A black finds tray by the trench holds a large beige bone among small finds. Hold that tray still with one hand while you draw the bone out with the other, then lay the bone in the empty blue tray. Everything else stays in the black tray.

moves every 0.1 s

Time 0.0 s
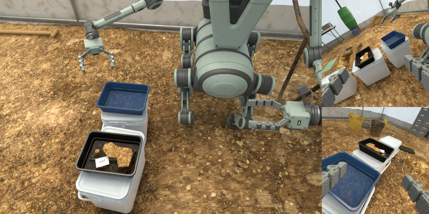C549 R429654442525532409404494471116e490611526 L572635362406523526532526591116e655626427

L500500500500500500496
R501501494501498501500 L495502501500499499500
R503502485502495502492 L486504502499498497487
R506503473504492503500 L475508503499497495500
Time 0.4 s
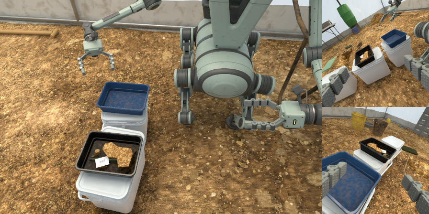C549 R430654437529535411406493466116e488611525 L567636362407527524531526592112e654627427

R508504462506488504486 L464511504498496492477
R510506455507486505500 L457513505498495491500
R510506452507485505491 L454513505498494490487
R510506451507485506500 L454514505497494490500
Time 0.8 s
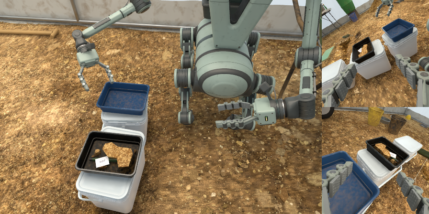C549 R434657417545546423416491446097e476610515 L548642365410540516528524593083e647629428

R510506450508485506493 L453514505497494490485
R511506450508485506500 L453514506498494490500
R510506451507485506493 L453514506498494490484
R510506451507485505500 L453515506497493490500
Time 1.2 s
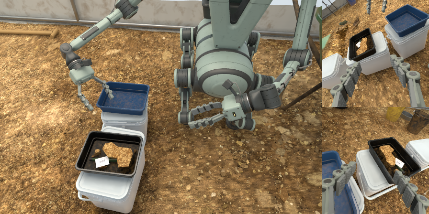C549 R439660395557558441432492427085e462608496 L527648367416554507523524594062e636630426

R510506451507485506494 L453515506497493490485
R509506452507486506500 L454514506498494490500
R509506453507486506500 L455514505498494490500
R507504464505489505500 L466510504498496492500e476493489
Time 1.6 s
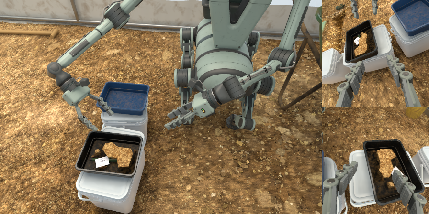C549 R443662374563568461451496413080e455605468 L507654370424565498518524595052e620629425

R503501482 L484505502499498496500e498493484
Le511493483
R502501493501498501495 L493503501500499498490e504494486
R505503476503493503500 L474508503499497495500e480492491
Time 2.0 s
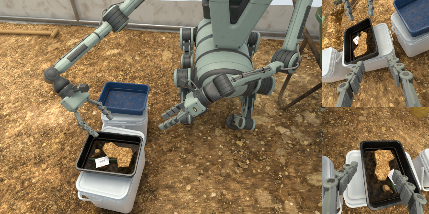C549 R444663369563570467456497410080e455603459 L503656370428569495517525595052e620626418

R507504466505490504492 L460513505498495492481e464487489
R506502471504491503500 L458513506498495491500e460484489
R503501482503495503500 L464511505498495492484e461486495
R501501492501498502500 L474508503498496494500
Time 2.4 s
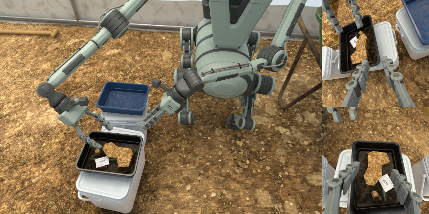C549 R446664358563574478466500406072e458597438 L486661373437577488513526596030e603620415

L484504502499498496500
R500501500500500500500 L493502501
R500500500
hold
hold
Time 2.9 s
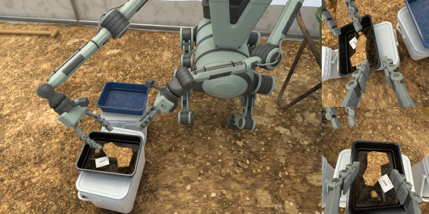C549 R446664358563574478467500406072e459597437 L483662373439578487513526596030e598618415

R500501500 L500502499
R500507500e499508501 L500507500e501508499
R500515500e499516501 L500515500e501517499
R500521500e499521501 L501520500e501522500
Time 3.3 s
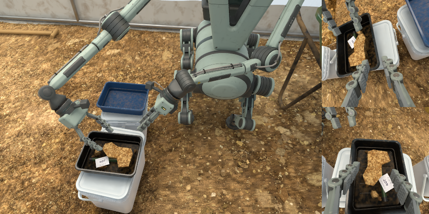C549 R446668358563574478467500406072e458601437 L483666373439578487513526596030e598622415

R500518500e500520500 L500518500e500520500
R500513500e500514500 L500514500e500514500
R500506500e500506500 Le500506500
hold
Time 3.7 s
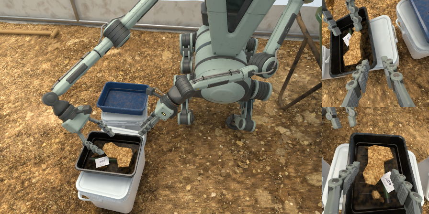C549 R446674358563574478467500406072e458607437 L483671373439578487513526596030e598628415

hold
hold
hold
R504505498499500500500 L495506499
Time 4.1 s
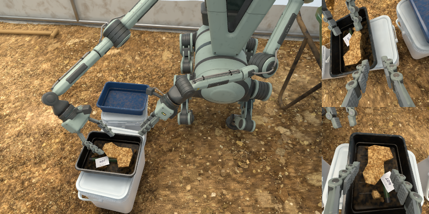C549 R446674358563574477466500406072e458607437 L483672373439578487513526596030e598628415

R509511497498500501500 L490513498
R512515497498499501500 L487516497
R512515496 L487515497
R512515495499500500500 L488514497
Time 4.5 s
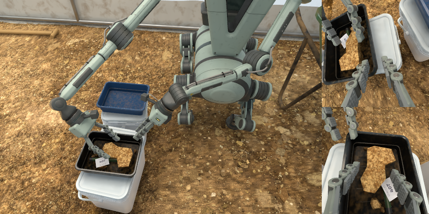C549 R452680357563574476467497406072e461610437 L477679371439578488513525596030e592625415

R512515495 L491512498500500500477
R510513496 L495506499
R508510497
R504504498 L500500500
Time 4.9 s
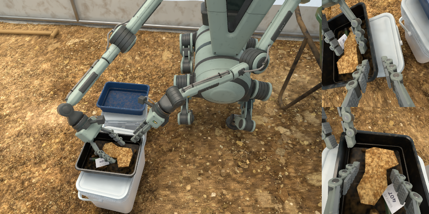C549 R456685355563574476467497406072e464612436 L475681371439578488513526596026e589623416

hold
R500500500
R500500500500500500466
hold
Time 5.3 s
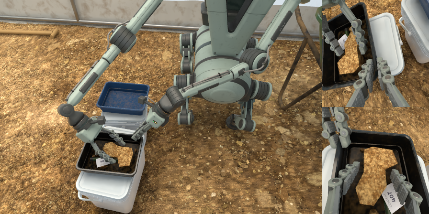C549 R456685355562574476467497406072e464612436 L475681371439578487513526596009e589624416

R500500500 L500501500500500500497
hold
hold
hold
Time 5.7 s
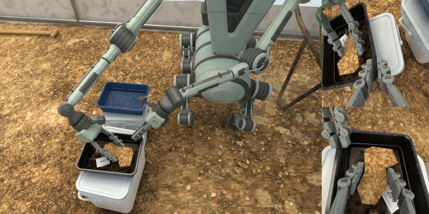C549 R456685355562574476467497406053e464612436 L475681371439578487513526596009e589624416

hold
hold
hold
hold
R500492500
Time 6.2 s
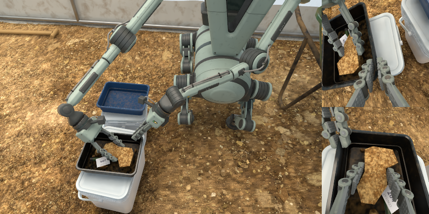C549 R456685355562574476467497406052e464612436 L475681371439578487513526596008e589624416

R498481500
R495468502
R493460506
R493457514
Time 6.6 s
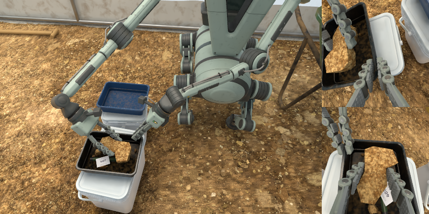C549 R454672356562575476467497406052e459611443 L475681371439578487513526596008e589624416

R494462523500498499500
R496477536500497499500
R499492546500496499500
R501500551500496499500e488496548
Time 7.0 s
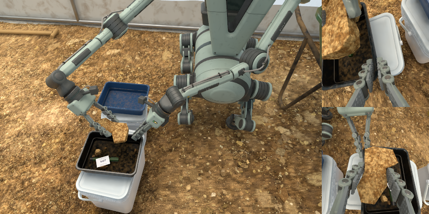C549 R452661371562575477470496405052e453610460 L475681371439578487513526596008e589624416

R501502551500495499500
R501502552500495499500
R501502552501495499500
R501502552501496499500
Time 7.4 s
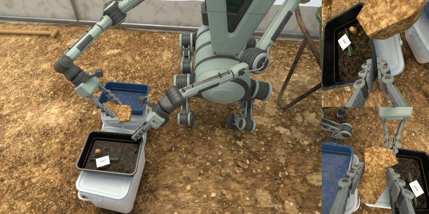C549 R453662393564575481476496403052e450607481 L475681371439578487513526596008e589624416

R501502551501496499500
R501504551500495499500
R501506551500495499500
R502510548501497499500
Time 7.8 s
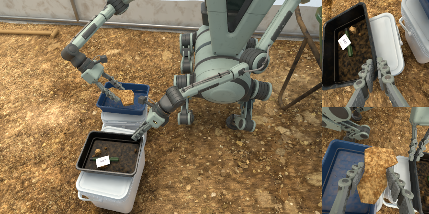C549 R454663416565575485482496402052e452603499 L475681371439578487513526596008e589624416

R502513542501498499500
R501513531
R501510520
R501506510
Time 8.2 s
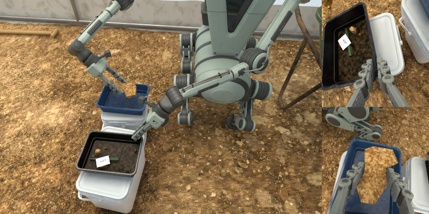C549 R454668429566574487484496401052e457603509 L475681371439578487513526596008e589624416

hold
hold
hold
R499506499
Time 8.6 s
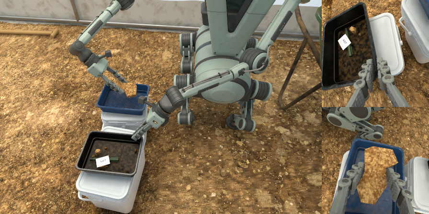C549 R454669430566574487484497401052e457604509 L475681371439578487513526596008e589624416

R499514499500499501500
R499522498
R499526498499499502500
R499525499
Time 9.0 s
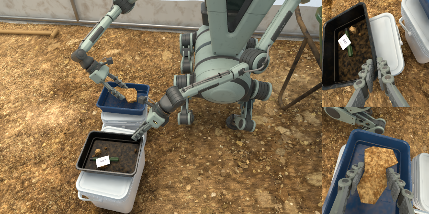C549 R454679429565575488486496401052e457606506 L475681371439578487513526596008e589624416

R499520499
R500515499500500501500
R500511500
R500506500
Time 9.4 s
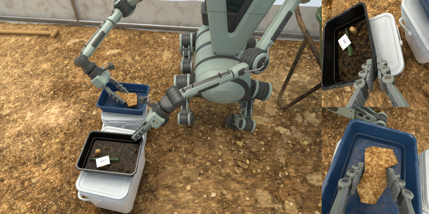C549 R454685429564576488486496401052e458609504 L475681371439578487513526596008e589624416

hold
hold
R500500500500500500500
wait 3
R500500500500500500525 L500501500499500500521
hold
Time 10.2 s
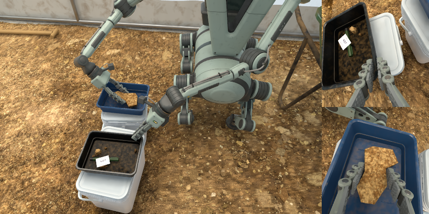C549 R454685429564575488486496401052e458609504 L475681371439578487513526596008e589624416

hold
hold
L499498500
hold
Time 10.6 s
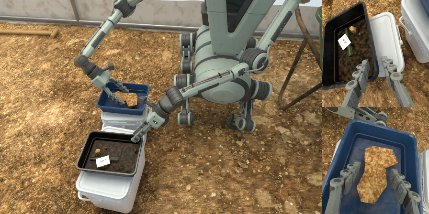C549 R454685429565575488486496401075e458609504 L475681371439578487513526596030e589624416

hold
hold
R498498500 L502497500
R493492502 L507491501
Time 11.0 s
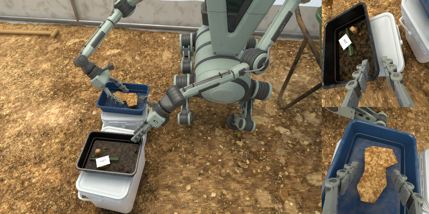C549 R453684429564575488486496401077e458609504 L476680371439578487513526596030e589624416

R487485503500500501503 L512484503501500500504
R482478503 L517477504
R479472504500500500514 L519472504500500500519
R478468504 L520467504e521506494
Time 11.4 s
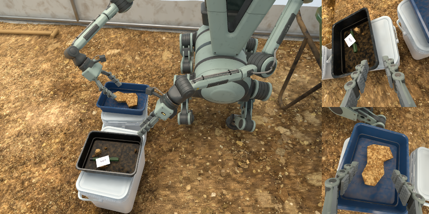C549 R445673431564576487486495401080e455604505 L484669373439578487512526596039e597628416

R479465504500500500532 L520464504500500499537
R481463504 L519463504
R484466503500499499520 L516466503500501500522
R488476502 L511475502
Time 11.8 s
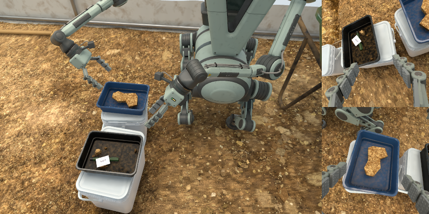C549 R437658433564576487486495401116e451598505 L491654374439578487513527596080e604629413

R493486501 L506485501
R497494500501500500500 L502493501
hold
hold
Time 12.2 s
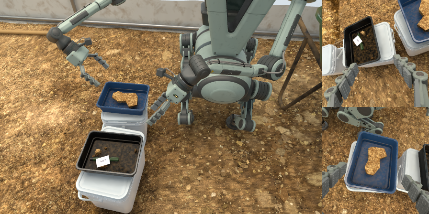C549 R436656433564576488486496401116e450596505 L492651374439578487513526596080e605629413

hold
hold
hold
hold
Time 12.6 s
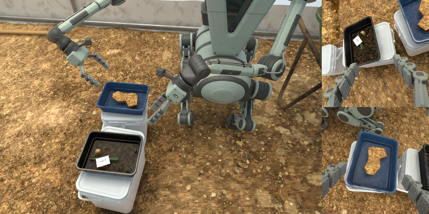C549 R436656433564576488486496401116e450596505 L492651374439578487513526596080e605629413

hold
hold
hold
hold
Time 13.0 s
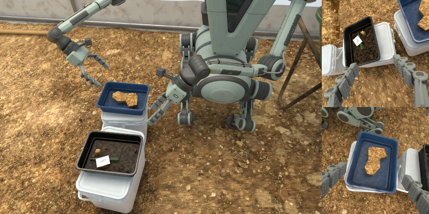C549 R436656433564576488486496401116e450596505 L492651374439578487513526596080e605629413

done
